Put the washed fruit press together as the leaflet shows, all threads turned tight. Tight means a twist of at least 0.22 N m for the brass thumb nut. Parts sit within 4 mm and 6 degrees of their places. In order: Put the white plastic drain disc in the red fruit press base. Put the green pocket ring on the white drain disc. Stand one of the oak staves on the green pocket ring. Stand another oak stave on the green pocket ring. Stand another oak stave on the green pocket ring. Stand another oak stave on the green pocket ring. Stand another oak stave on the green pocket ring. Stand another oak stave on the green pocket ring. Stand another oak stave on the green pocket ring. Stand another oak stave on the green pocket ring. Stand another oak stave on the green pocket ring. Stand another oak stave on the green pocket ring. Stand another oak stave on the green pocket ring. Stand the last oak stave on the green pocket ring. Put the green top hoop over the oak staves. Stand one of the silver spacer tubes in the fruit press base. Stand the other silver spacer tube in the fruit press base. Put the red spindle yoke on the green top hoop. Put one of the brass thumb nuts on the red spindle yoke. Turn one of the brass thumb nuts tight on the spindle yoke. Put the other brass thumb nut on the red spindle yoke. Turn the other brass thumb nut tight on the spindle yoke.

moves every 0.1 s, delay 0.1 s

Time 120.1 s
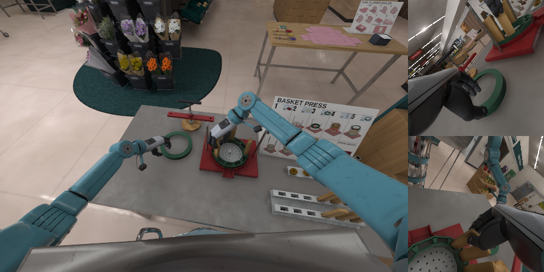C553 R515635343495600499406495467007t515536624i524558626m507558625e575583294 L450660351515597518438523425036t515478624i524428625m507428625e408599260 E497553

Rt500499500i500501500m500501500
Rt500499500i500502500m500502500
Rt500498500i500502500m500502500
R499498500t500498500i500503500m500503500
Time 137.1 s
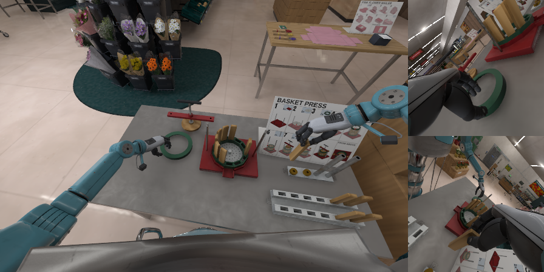C553 R590609331496600500404496529007t515535624i524556626m507558625e631547260 L450660351515597518438523425036t515478624i524428625m507428625e408599260 E497553

R483494532501520500500
R482495530501520500500
R481496528501520500500
R480498525500520500500
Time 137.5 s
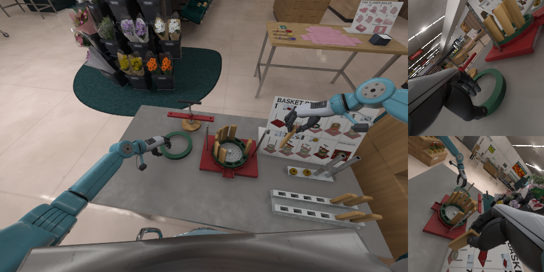C553 R582607344497600502417496555007t515535624i524556626m507558625e628550266 L450660351515597518438523425036t515478624i524428625m507428625e408599260 E497553

R480499522500520500500
R480499520500520500500
R480500518501520500500
R480501515501520500500
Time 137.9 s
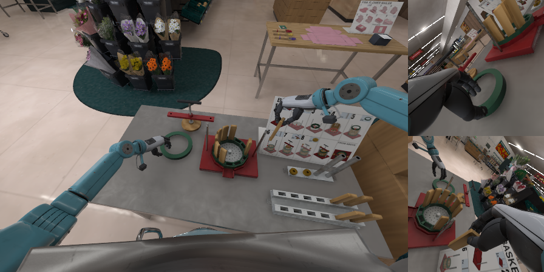C553 R574606353498600503436496577007t515535624i524556626m507558625e625552272 L450660351515597518438523425036t515478624i524428625m507428625e408599260 E497553

R479502513500519500500
R479503511500520500500
R479505510500520500500e488506516
R478505508500520500500
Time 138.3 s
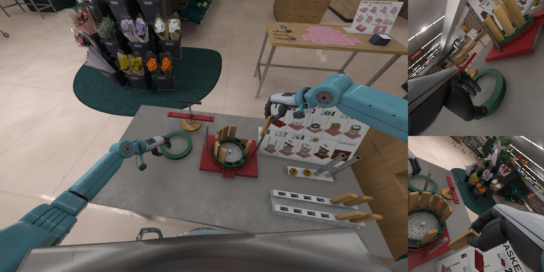C553 R565608358498600503460496592007t515535624i524556626m507558625e621555278 L450660351515597518438523425036t515478624i524428625m507428625e408599260 E497553

R478505507500520500500
R479506506501520500500
R480507506501520500500
R481508505500520500500
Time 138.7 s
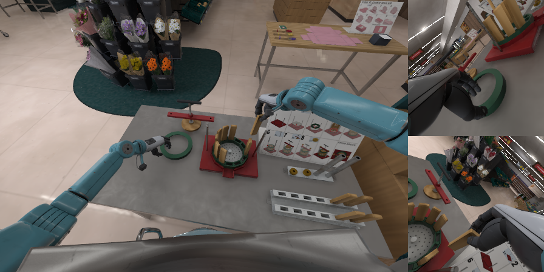C553 R556610361499600504488496599007t515535624i524556626m507558625e613560285 L450660351515597518438523425036t515478624i524428625m507428625e408599260 E497553

R483509504500520500500
R485510504500520499500
R486511503500520499500
R487512503500519500500
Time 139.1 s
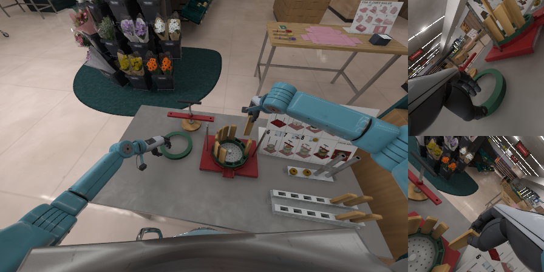C553 R550614363501600504517496598007t515535624i524556626m507558625e603566291 L450660351515597518438523425036t515478624i524428625m507428625e408599260 E497553

R489513502500519500500
R490514502500519500500
R492515502500520499500e475509510
R494515501500519499500
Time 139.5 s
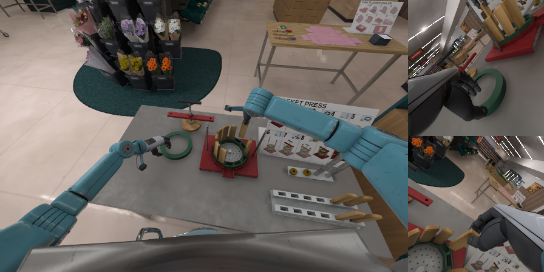C553 R545620364502600503545496589007t515535624i524556626m507558625e593571296 L450660351515597518438523425036t515478624i524428625m507428625e408599260 E497553

R496515501500517500500
R498513500500514500500
R499509500500510500500
hold
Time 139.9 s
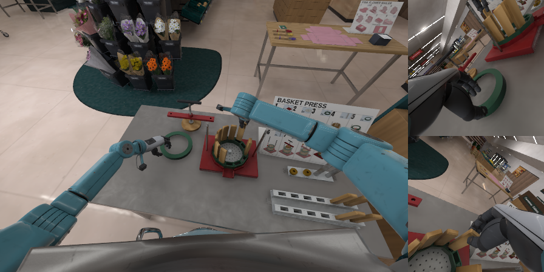C553 R544626364502600503562496578007t515535624i524556626m507558625e585574297 L450660351515597518438523425036t515478624i524428625m507428625e408599260 E497553

R500501500
hold
hold
R500501500501501500500
R500502501501503500500
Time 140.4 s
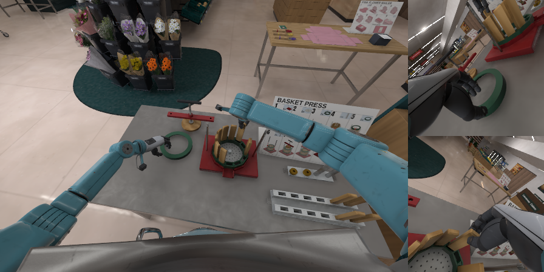C553 R544626364502600503563496577007t515535624i524556626m507558625e585574297 L450660351515597518438523425036t515478624i524428625m507428625e408599260 E497553

R500503501501504500500
R500503501
R501505500
R501506500
